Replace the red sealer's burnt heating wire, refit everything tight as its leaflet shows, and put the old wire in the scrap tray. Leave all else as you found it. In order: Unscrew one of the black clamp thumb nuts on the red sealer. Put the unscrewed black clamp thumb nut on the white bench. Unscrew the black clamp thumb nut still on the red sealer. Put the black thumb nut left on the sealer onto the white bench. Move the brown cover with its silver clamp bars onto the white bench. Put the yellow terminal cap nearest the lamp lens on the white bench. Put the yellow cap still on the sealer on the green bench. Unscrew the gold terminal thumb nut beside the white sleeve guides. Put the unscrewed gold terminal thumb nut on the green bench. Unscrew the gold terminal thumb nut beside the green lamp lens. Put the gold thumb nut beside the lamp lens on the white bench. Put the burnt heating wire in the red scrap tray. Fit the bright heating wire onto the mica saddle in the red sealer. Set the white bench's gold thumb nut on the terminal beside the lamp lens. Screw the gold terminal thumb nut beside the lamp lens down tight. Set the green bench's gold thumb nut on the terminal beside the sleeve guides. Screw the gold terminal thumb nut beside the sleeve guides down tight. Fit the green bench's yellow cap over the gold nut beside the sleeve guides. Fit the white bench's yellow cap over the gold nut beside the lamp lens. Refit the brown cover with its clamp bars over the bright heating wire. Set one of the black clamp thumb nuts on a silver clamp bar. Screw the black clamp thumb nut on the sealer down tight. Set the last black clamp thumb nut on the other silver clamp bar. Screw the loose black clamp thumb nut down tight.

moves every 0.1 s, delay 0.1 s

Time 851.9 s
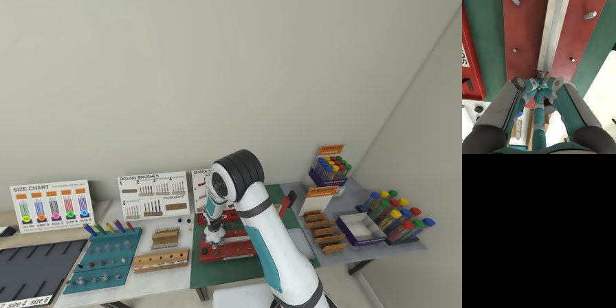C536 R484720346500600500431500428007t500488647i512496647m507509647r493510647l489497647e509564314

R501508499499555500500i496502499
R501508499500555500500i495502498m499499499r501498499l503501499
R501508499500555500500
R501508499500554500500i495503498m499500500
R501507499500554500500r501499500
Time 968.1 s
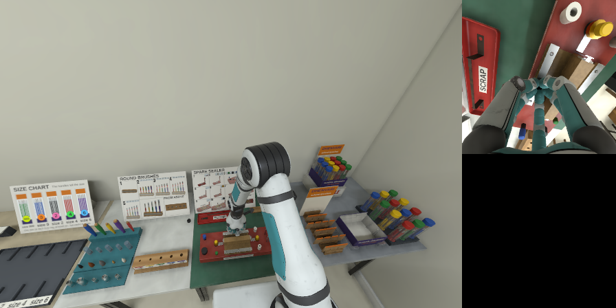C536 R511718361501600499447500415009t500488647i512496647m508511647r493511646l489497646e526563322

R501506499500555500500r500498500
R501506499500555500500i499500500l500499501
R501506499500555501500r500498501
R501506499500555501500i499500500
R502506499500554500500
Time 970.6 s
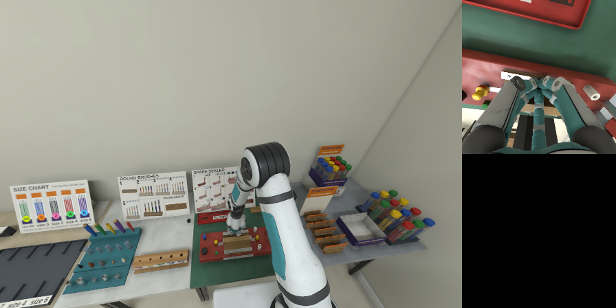C536 R511718361501600500576499435009t500488647i511497647m508511647r493510647l488497647e526563322

hold
hold
R501501499i501500501r499498501
R501496499500497500500l499497501
R501496499501479500500l499498501
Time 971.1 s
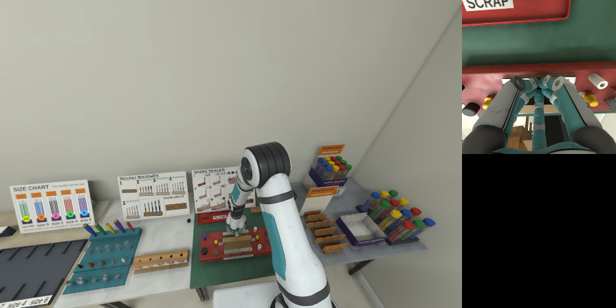C536 R512718361501600499566499425009t500488647i512496647m508511647r493510647l488496647e526563322

R501497499501459500500i500500499r500500499l500500499
R501498499500449500500i499500499l501501499
R501499499500447500500
R501499499500447500500r501500500
R501499499500448500500
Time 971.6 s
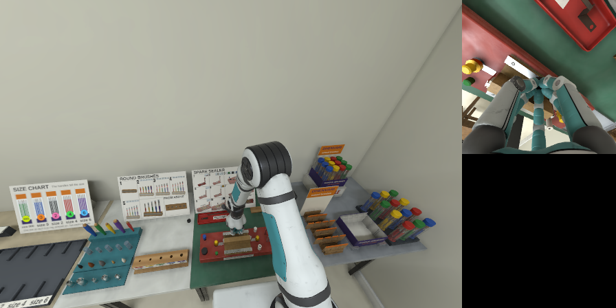C536 R512717361501600501600499495009t500487647i512496647m508510647r492510647l488496647e526562321

R501500500500449500500
R501500500500449500500
R501499499500449500500
R501499499500449500500
R501500499499449500500
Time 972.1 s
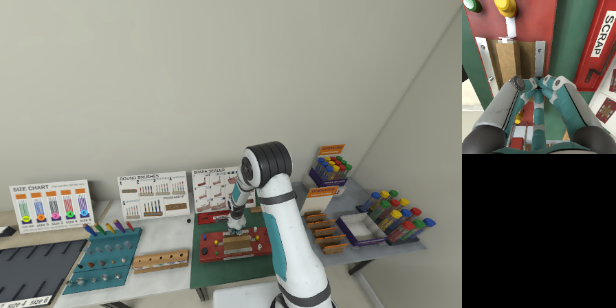C536 R512717361500600501562499578009t500487647i512496647m508510647r493510647l488496647e527562320

R501500499499449500500
R501499499500449501500
R501499499500449501500
R501499500500449500500
R501499500500449500500
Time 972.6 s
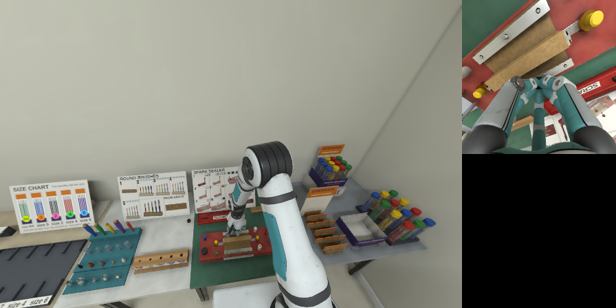C536 R512717361499600500472500596009t500487647i512496647m508510647r493510647l488496647e527562321

R501499499500448500500
R501500499500447500500
R501500499500447500500
R501499499500447500500
R501499499500447500500
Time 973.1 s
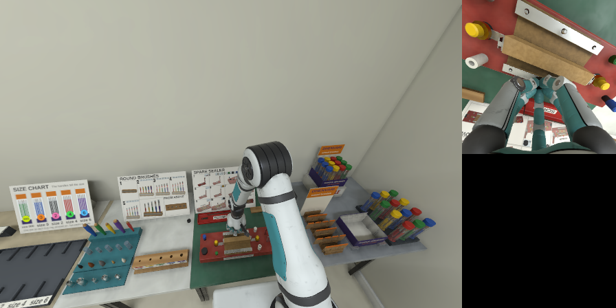C536 R512717361500600499405500531009t500487647i512496647m508510647r493510647l488496647e527562321

R501499500500447500500
R501499500500447500500
R501499499500447501500
R501499499500447501500
R501499499500446500500
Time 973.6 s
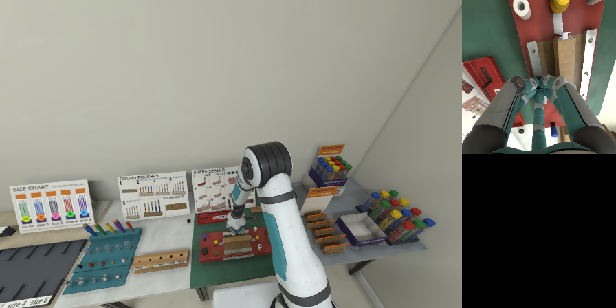C536 R512717361500600499422499438009t500487647i512496647m508510647r493510647l488496647e527562321

R501499499501446500500
R501499499500447500500
R501500499500450500500
R501504499500467500500
R501509499500489500500
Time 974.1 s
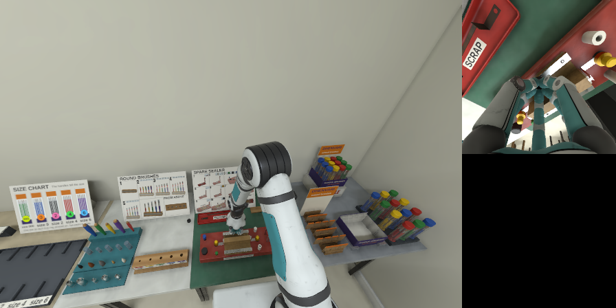C536 R512718361501600499504499400009t500487647i512496647m508510647r493510647l488496647e526562321

R501507500500517500500
R501506500500541500500
R501506500500552500500r499500500
R501506499500554500500
R501506499501555500500m498499499
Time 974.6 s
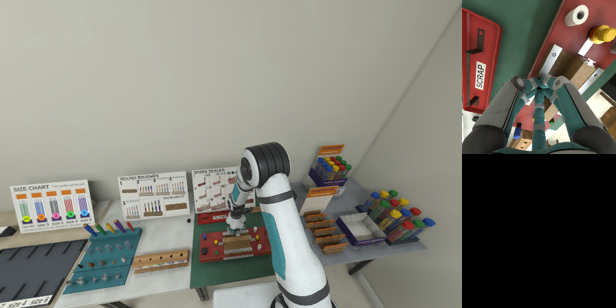C536 R511719361500600499454499411009t500488647i512496646m508510647r494510646l488497646e526563322

R501506499500555500500
R501506499500555500500m499499500l501500501
R501506499500555500500
R501506499500555500500r498499501
R502506499500555501500i499500501l500499501
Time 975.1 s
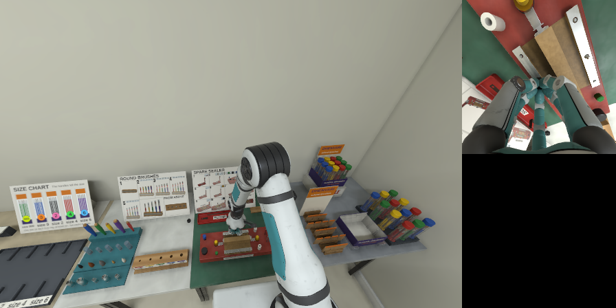C536 R511719361500600500400500491009t500488647i512496646m508511647r494510646l489497646e526563322

R501506499500554501500
R501506499499554500500i498501500
R501506499499555500500i499501500r499500500
R501506499500554500500
R501506499500553500500
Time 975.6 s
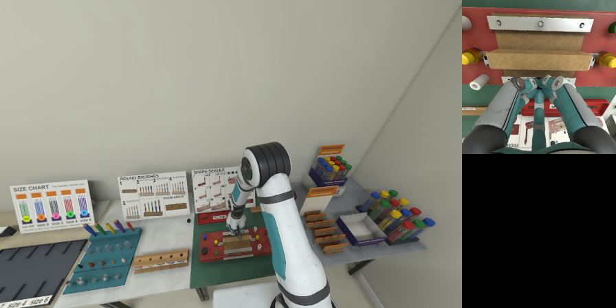C536 R511718361500600500438500578009t500488647i511496647m508510647r493510647l489497647e526563322

R501506499500553500500
R501506499500553501500l499499500
R501506499501552501500
R501506499500552500500
R501506499500552500500l500499501
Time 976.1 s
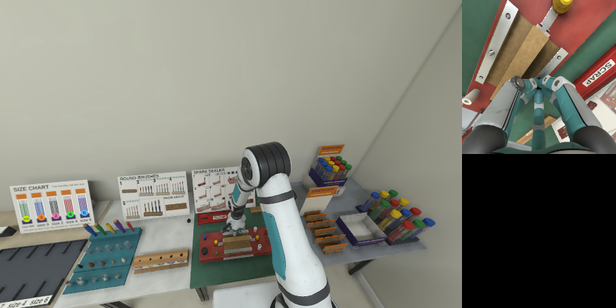C536 R511719361500600501527499596009t500488647i511496646m508510647r493510646l488496646e526563322

R501506499500553500500
R501506499500553500500
R501506499500552500500i500501500
R501506499500552500500r501499500
R501506499500553500500i501501500
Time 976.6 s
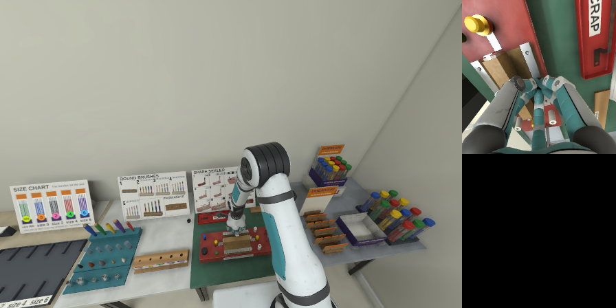C536 R512719361501600500594499534009t500488647i511496646m508510647r493510646l488497646e526563322

R501506499501553500500i501501501l500498501
R501506499501554500500
R501506500500555500500l500498501
R501506500500553500500
R501506500500537500500r500499500
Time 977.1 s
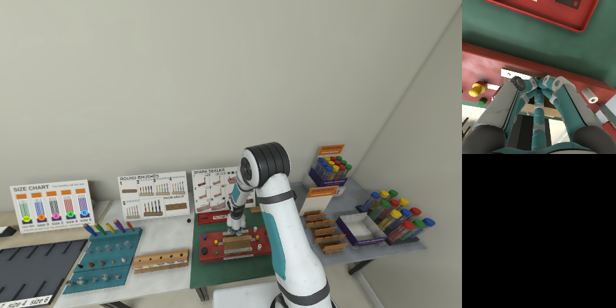C536 R511719361501600500581499441009t500488647i511496647m508510647r493510647l489497647e526563322

R501506499500516500500l500497501
hold
hold
R501501499r500498500
R501497499500497500500
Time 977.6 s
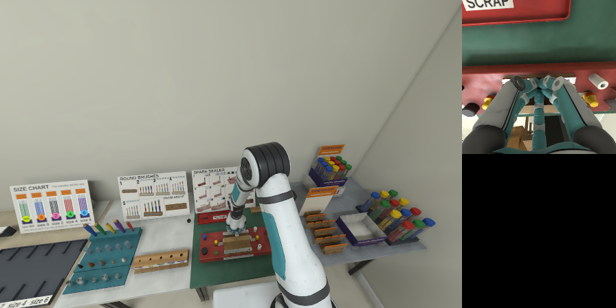C536 R511719361501600500566499425009t500488647i511496647m508511647r493510647l489497647e526563322

R501496500500479500500i501501500r500499500
R501496499501459500500l500500499
R501498499501449500500t500501499i500500499l500501499
R501499499500447500500
R501500499499448500500i499500500
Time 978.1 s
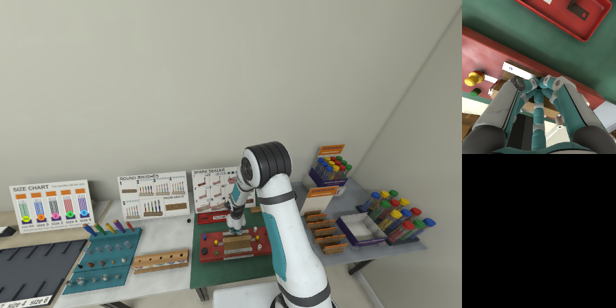C536 R512717361501600501597499475009t500487647i512497647m508511647r493510647l488496647e526562321

R501500499500449501500
R501499500500449501500
R502499500500449500500
R501499499500449500500
R501500499500449500500
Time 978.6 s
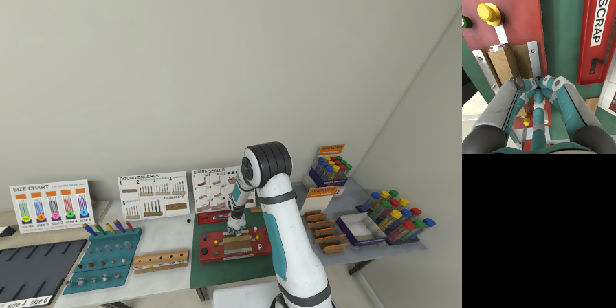C536 R512718361500600501576499565009t500487647i512496647m508511647r493510647l488496647e527562321

R501499499500449500500
R501499499500449500500
R501499499500449500500
R501500499500449500500
R501500499500449500500
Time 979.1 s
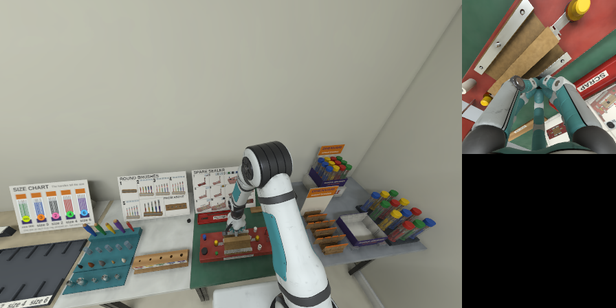C536 R512717361500600501491499600009t500487647i512496647m508511647r493510647l488496647e527562321

R501499500500449500500
R501499500500448500500
R501499499500447500500
R501500499500447500500
R501499499500447500500
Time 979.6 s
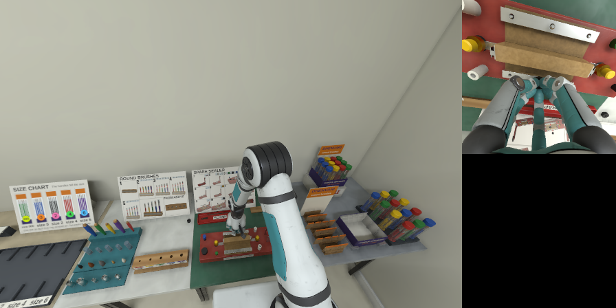C536 R512718361500600500413500549009t500487647i512496647m508511647r493510647l488496647e527562321

R501499500500446500500
R501499500500446500500
R501500499500447500500
R501499499500447500500
R501499499500447500500
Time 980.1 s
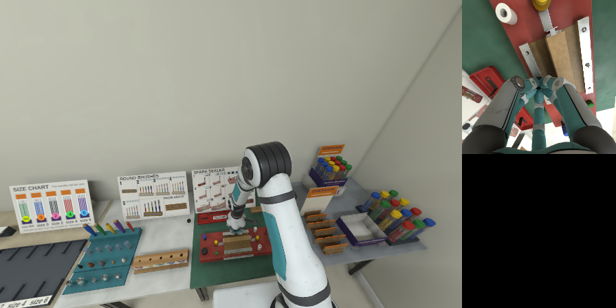C536 R512718361500600499411500454009t500487647i512496647m508511647r493510647l488496647e527562321

R501499499500447500500
R501499499500447500500
R501499499500447500500
R501500499500449500500
R501505499500466501500
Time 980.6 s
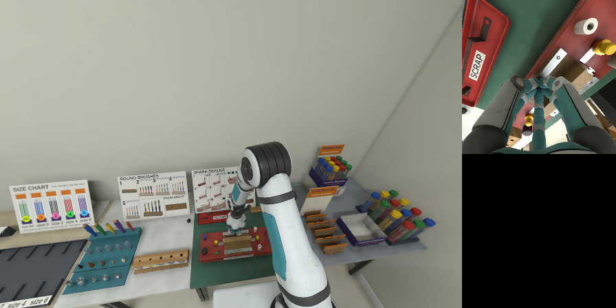C536 R512718361501600499489500401009t500487647i512496647m508511647r493510647l488496647e526562321

R501510499500489501500
R501508500500518500500
R501508499500541500500i500499500r500501500
R501508499500552500500
R501508499500555500500
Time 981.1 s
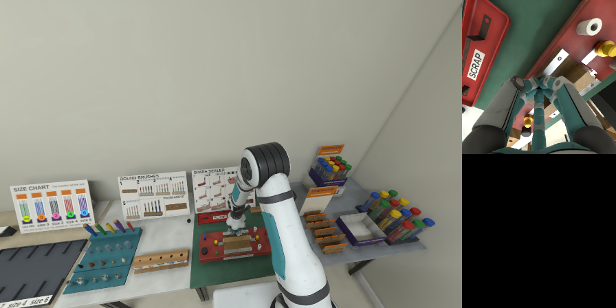C536 R511719362500600500472500404009t500488647i512497646m508511648r493510646l488496646e526563323

R501507499500555500500l501500501
R501507499500555500500
R501507499500555500500m498498499r499500501
R501507499500554500500i499499500m497498498
R501508499499554500500l500499501
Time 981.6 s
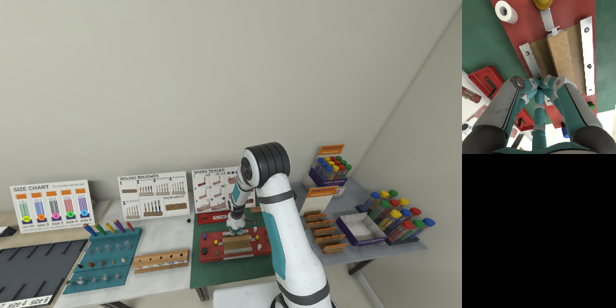C536 R511719362500600500404500471009t500488647i512496646m509511648r494510646l489497646e526563323

R501508499499555500500
R501507498500555500500i498499501r498500501l499499501
R501507498500555500500i498500501m498499499r497500501
R501507498500555501500
R502508499500554501500
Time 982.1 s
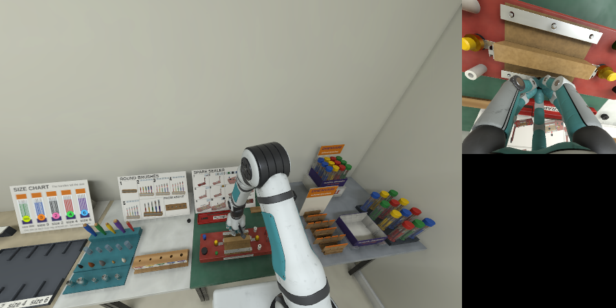C536 R511719362500600500423500564009t500487647i511496647m508510647r494509646l489496647e526563322

R502508499500553500500r499500501
R501508499500552500500r499500500
R501508499500552500500i500501501
R501508499500553501500
R501508499500553501500i501501501
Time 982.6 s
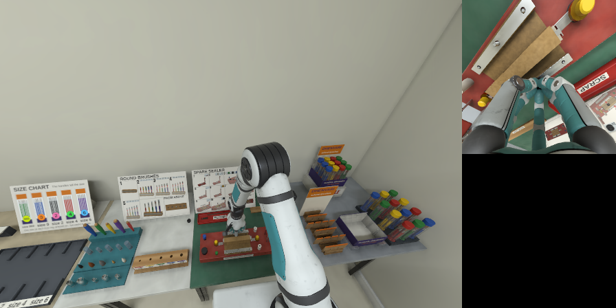C536 R511719362500600501508499600009t500487647i510495647m508510647r493510646l488497647e526563322

R501508499500553500500i502502501
R501508499500552500500r499499500
R501507499500552500500i503503500l501495501
R501507499500553500500i504503501l501494502
R501507499500553500500l500493501
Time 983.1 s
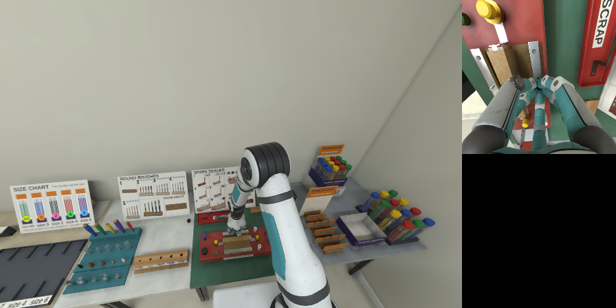C536 R511719361500600500586499552011t500487647i509495646m508510647r493512647l489500646e526563322

R501507500500553500500l499492502
R501507500500554500500i504503502
R500506500501555500500i505503502l498491502
R501506499500555500500l497492503
R501506499500553500500i503501502l497491503
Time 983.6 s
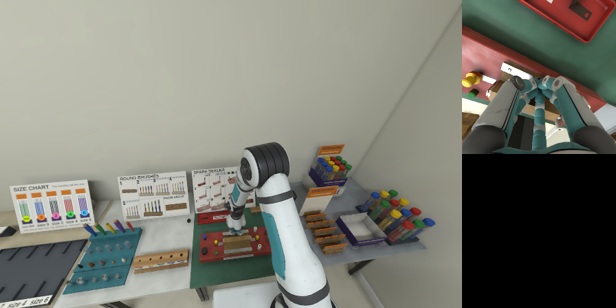C536 R511719361501600500591500458011t500488647i510496645m508510647r494513647l490498645e526563323

R501506499500537500500i504501502m498499499r498495499
R501506499500516500500m497499499l496492503
Rm496499499r499495499l496492504
Ri505502503l495492504
Rt500499500i506501503m496500499r498496499l494491504
R501497499t500496500i510500503m498503499r495499499l489490504
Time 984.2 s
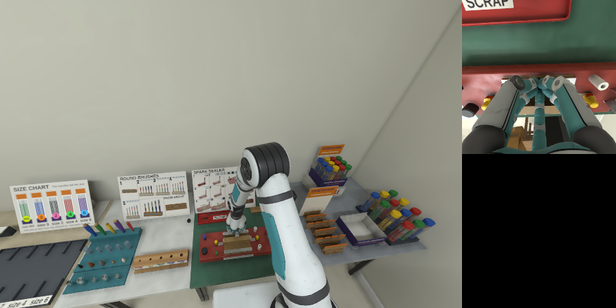C536 R511719361501600500566500425011t500487647i510496646m509510647r493512647l491497646e526563323

R500485500500500500500t500493499i516499502m501507498r493503498l484488503
R490473503500488500500t500492499i513497500m506508499r494508499l486495500
R477468506500471500500t500494500i505497499m506506501r497508501l495503499
R464477510500460500500i500498499l500506498
R456491514500457500500m502501501
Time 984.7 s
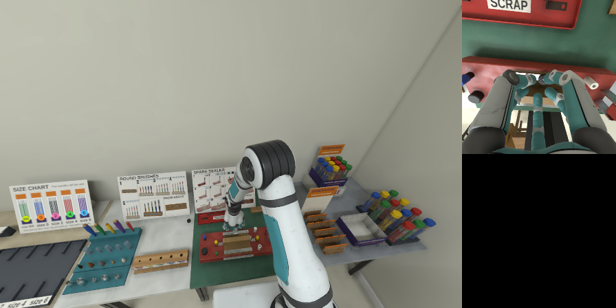C536 R507710362501600500580499440026t500478646i524494647m511517646r486516646l476488648e526558316

R452499516500456500500i498500500l502502499
R452500516500456501500
R452499515500456501500i499500500
R452499515500456501500
R452499515500456501500
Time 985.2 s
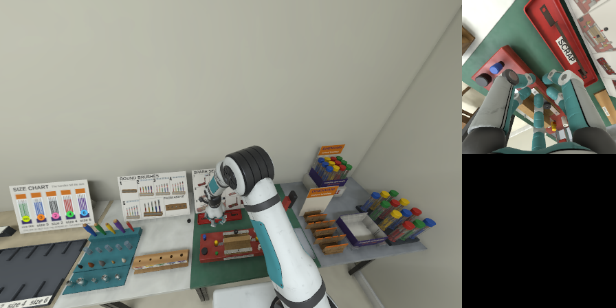C536 R481708371501600501598499517029t500477647i522493647m513518647r486518647l478493646e514564317

R452499515500456501500
R452499516500456500500
R452499516500456500500
R452499515500456501500
R453500515500456501500
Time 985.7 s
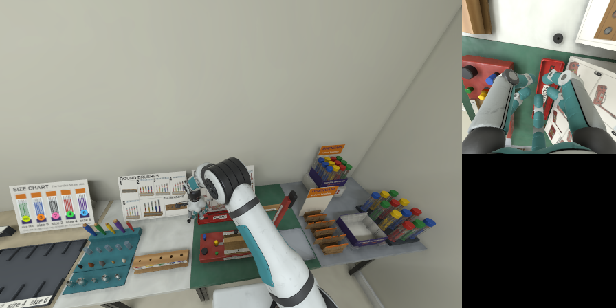C536 R455707379501600500554499584029t500477647i522493647m513518647r486518647l478493646e502576320

R461510512500459501500
R473523508500463501500
R486527504500476501500
R496522501501490501500
R501512500
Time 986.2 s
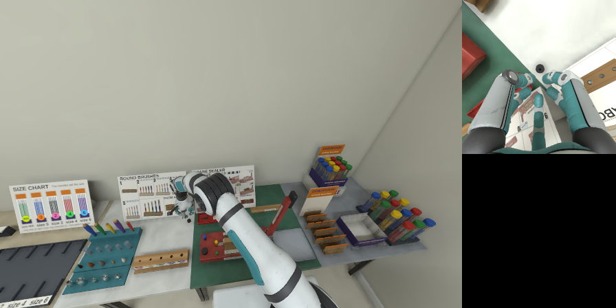C536 R437715385500600499489501599029t500477647i522493647m513518647r486518647l478493646e493594323

R502504499
R501500499
hold
hold
hold
R501510499
